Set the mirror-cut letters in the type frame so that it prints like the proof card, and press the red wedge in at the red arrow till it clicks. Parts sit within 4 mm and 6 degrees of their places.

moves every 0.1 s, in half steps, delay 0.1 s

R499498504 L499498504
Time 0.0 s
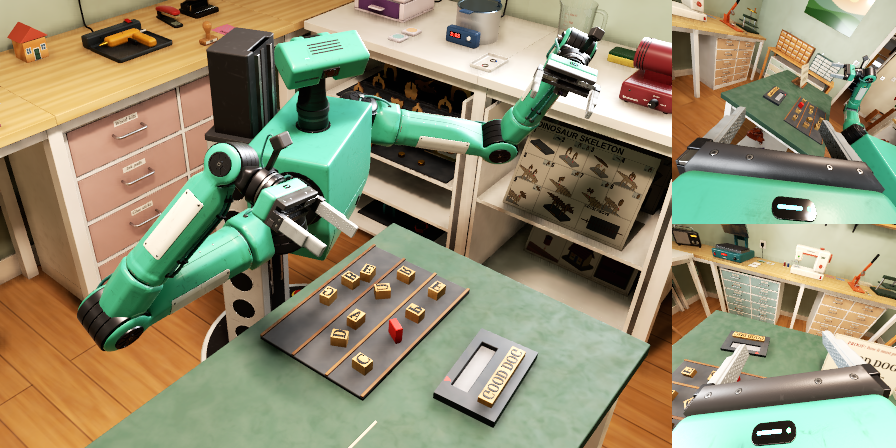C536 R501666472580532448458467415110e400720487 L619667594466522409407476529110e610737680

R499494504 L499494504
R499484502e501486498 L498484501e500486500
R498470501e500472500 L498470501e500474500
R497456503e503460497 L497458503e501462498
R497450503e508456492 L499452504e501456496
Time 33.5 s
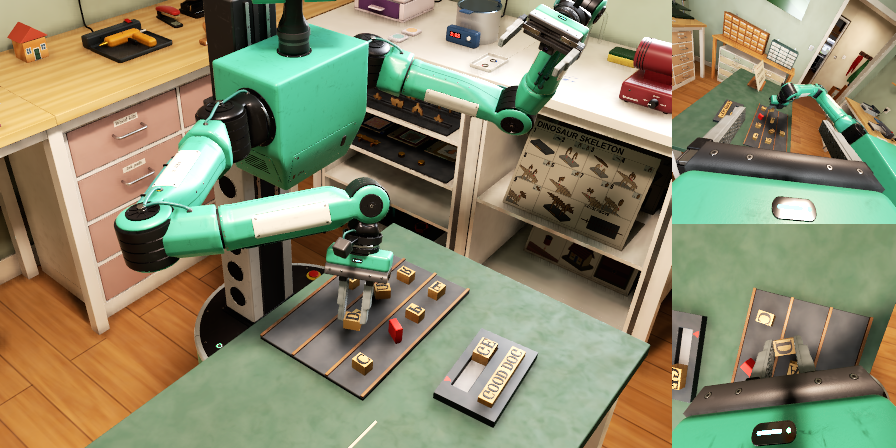C536 R509719485490592463403500525029e424678492 L591632573436522426423476559110e612701657

R608500477498520499500
R608500477498520499500e618484507
R608500477498520499500e618476515
R608504475498520499500e624486523
R608510477499520498500e618498530
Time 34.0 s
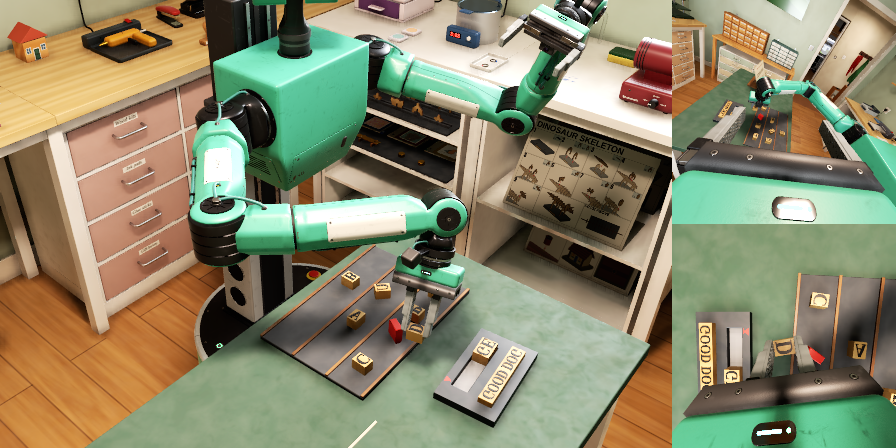C536 R534720478483592465409499541029e454674492 L592632573436522426423476559110e612701656

R599518479499518498500e613508535
R581518483498514499500
R551514489498508499500
R526508495499504498500
R507504498499502498500
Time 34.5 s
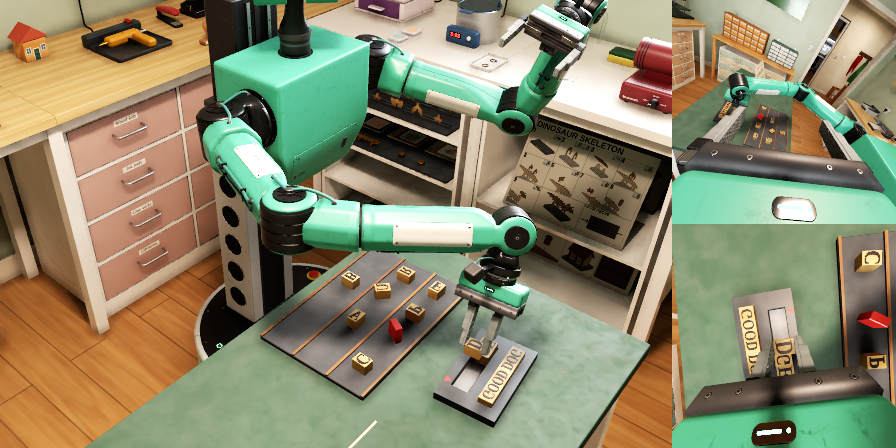C536 R560723472478592468417499555029e480674499 L592632573436522426423476559110e612701656

hold
hold
R498498499
hold
hold
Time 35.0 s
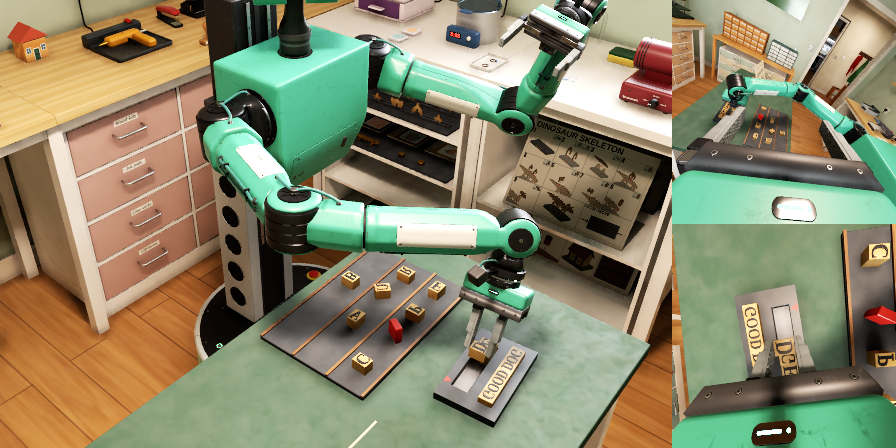C536 R562724471478592468417500556029e481675500 L592632573436522426423476559110e612701656

hold
R498502501
R496510501498500499500
R496516501
R498518501
R499518502
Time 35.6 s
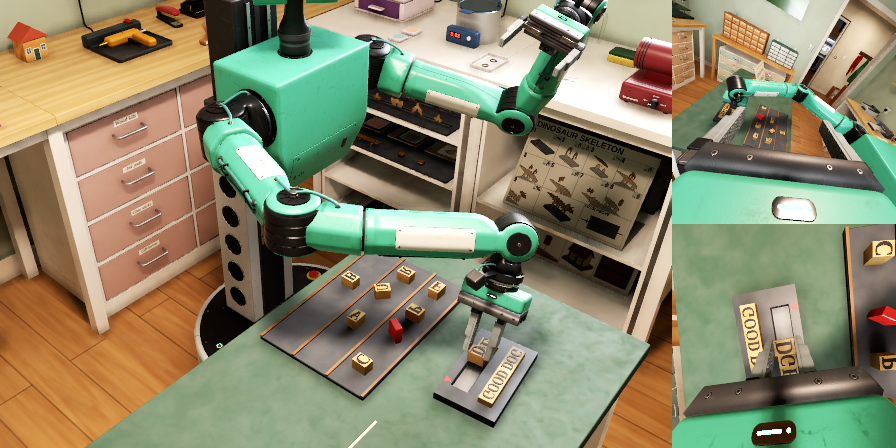C536 R561727471478592467417500556029e481676500 L592632573436522426423476559110e612701656

R499516502
R499514504
R501512504
R501512504
R501508502
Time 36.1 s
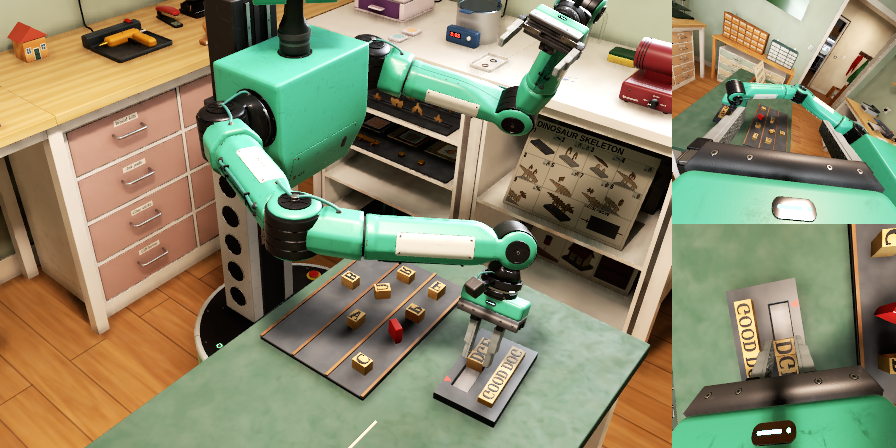C536 R562731472478592467417500556029e481678500 L591632573436522426423476559110e612701656

hold
hold
hold
R499498502501500498514
hold
hold
